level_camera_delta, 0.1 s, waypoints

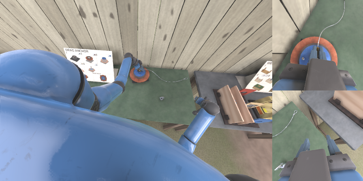R 512 674 267, 39 76 52, 80 0 -60, 59. L 69 727 640, 60 79 11, 17 0 -98, 10. Base. Camera 831, 0 88 47, 100 0 0

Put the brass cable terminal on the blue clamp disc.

R499499501500498500500 L500500500500499500516
